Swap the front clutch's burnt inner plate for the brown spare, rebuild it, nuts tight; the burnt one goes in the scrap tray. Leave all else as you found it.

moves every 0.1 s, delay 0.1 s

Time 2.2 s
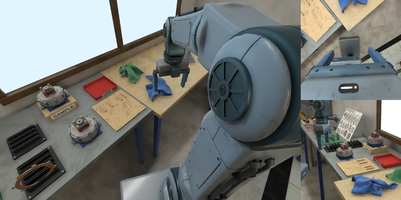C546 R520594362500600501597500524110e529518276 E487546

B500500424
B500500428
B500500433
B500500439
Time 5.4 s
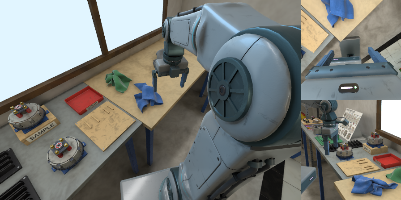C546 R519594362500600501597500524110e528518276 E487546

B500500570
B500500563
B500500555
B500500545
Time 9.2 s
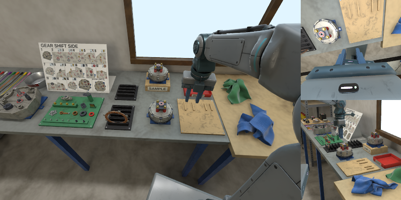C546 R538602352501600500599499484031e547520270 E521546

R454507522501495501500
R455507521500495500500
R458509520500495500500
R470513514500496500500
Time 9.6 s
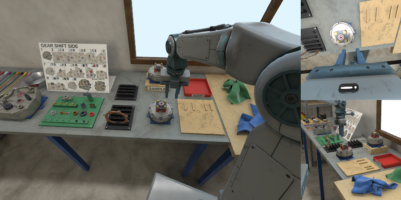C546 R518606361501600500600499492031e544524283 E521546

R483518508
R493521503
R498520501
R500512500
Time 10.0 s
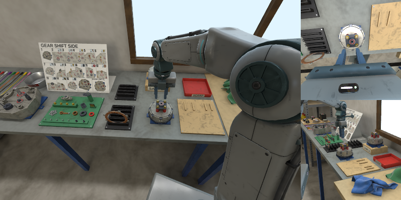C546 R512614365501600500600499494031e543526288 E521546

hold
hold
hold
R502506503
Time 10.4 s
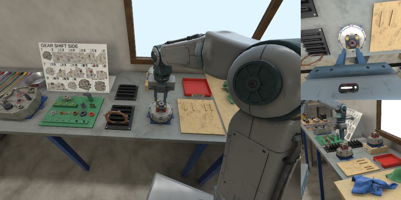C546 R512616365501600500600499494031e543526289 E521546

R504513505500499501500
R505518507
R505518506501500500500
R503516504
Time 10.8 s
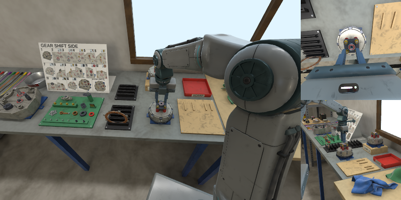C546 R513622367500600500600500495031e543528292 E521546

R501514502500500500500
R501508501
hold
hold
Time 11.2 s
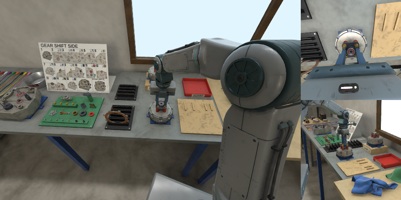C546 R514626368500600500600500495031e543529294 E521546

R500500500500500500469
hold
hold
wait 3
R502500500500500501500
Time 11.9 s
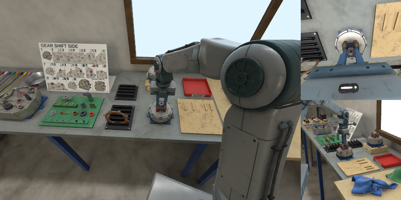C546 R514626368500600500600500495025e543529295 E521546

R503499500501500503500
R504499500501500506500
R503498500500500509500
R503498500500500511500
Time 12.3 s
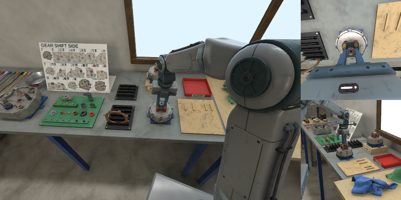C546 R514626368491600501599509495025e546528293 E521546

R503498500501500512500
R503498500501500512500
R503498500500500511500
R503498499500500509500
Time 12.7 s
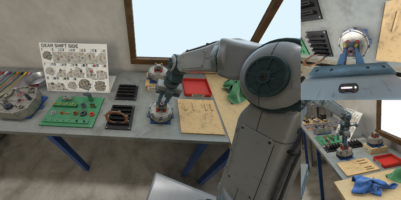C546 R514625368473596501596527495025e552528292 E521546

R503498499501500507500
R502497500
R500496500500501499500
R500494500499500491500
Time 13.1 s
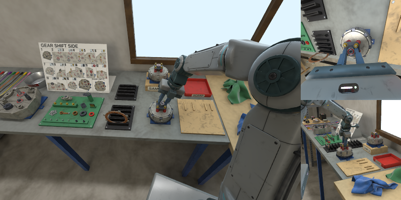C546 R514625368467594502594533495025e553528291 E521546

R499492500499500485500
R498494500499500482500
R499495500499500482500
R499495500500500486500
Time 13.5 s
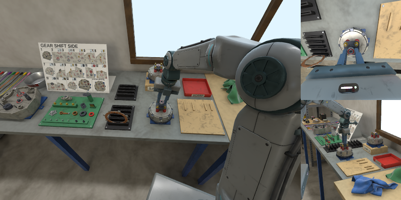C546 R514622368491600501599509495025e546527292 E521546

R499497499500500490500
hold
R500500500
hold
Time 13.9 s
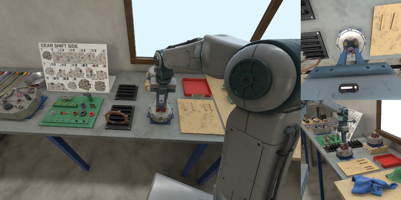C546 R514621368500600501600500495025e544528292 E521546

R501500500
hold
R505498497
R511496493
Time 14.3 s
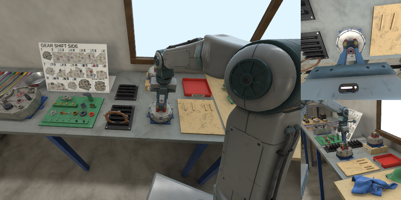C546 R514621367500600501600500495025e544527292 E521546

R523496485
R534498478
R541500473
R544501471
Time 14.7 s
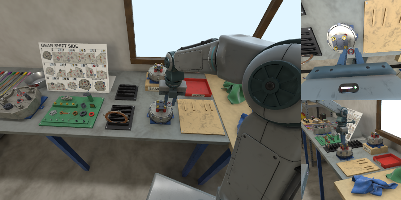C546 R527620359499600501600501495025e547523282 E521546

R543508472499500499500
R539517475
R528532482
R516543489
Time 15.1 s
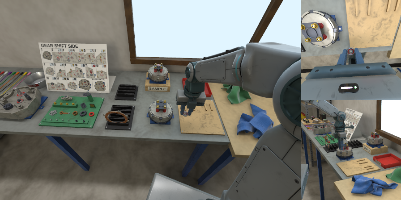C546 R543628349500600500600500495025e549521275 E521546

R507548496
R502545499
R500534500
R500521500
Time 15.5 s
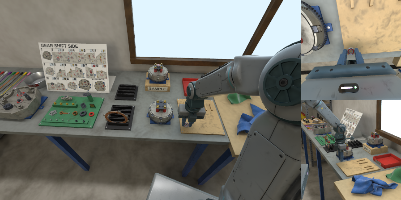C546 R545646347500600500600500495025e552525286 E521546

R500509500
hold
hold
R500502499500500500512
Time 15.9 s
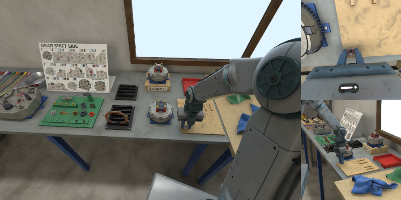C546 R545648348500600500600500495025e552526288 E521546

hold
hold
hold
R500494501500502500500
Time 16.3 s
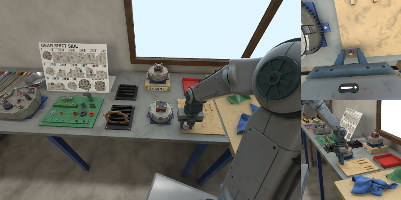C546 R545649347500600500600500495037e552526288 E521546

R500485501500507500500
R500474500500518500500
R500464500500534500500
R498460501500545500484
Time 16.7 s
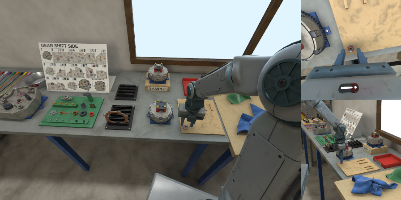C546 R545639348500600500595500467037e550523280 E521546

R494461503500549500500
R488467507500551500500
R481476511500552500500
R473485516500552500500
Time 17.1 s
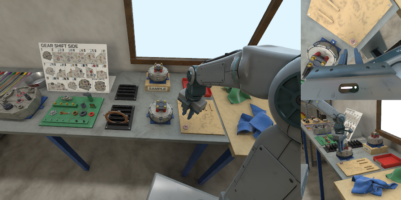C546 R540624350500600501547500412021e547521274 E521546

R466493520500552500500
R462497522500551500500
R462500521500549500500
R468501518500541500500
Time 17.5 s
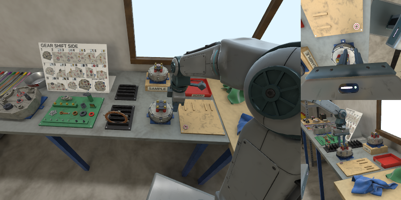C546 R525622359500600500474500403021e542524282 E521546

R477501513500530500500
R487500508501518500500
R494500503501508500500
hold
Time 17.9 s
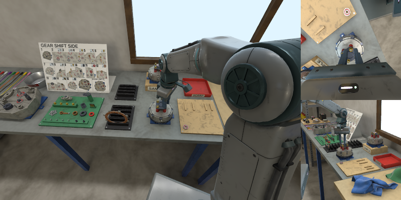C546 R518623363501600500446501416021e539525286 E521546

hold
hold
R501506500500500501500
R501512501500501501500
R501510501
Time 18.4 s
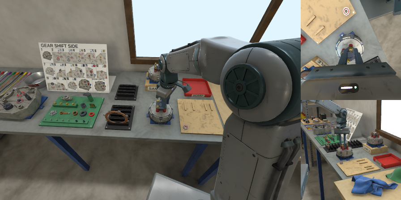C546 R518624363500600501446500416021e539526288 E521546

hold
hold
R500499499501500500479
hold
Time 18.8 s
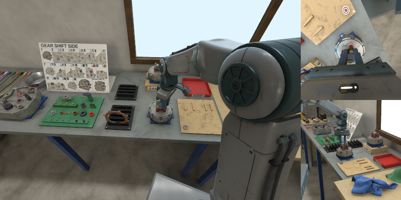C546 R518626363500600501445500416021e539526288 E521546

hold
hold
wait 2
R501500501500477500500
R501500501500454500500
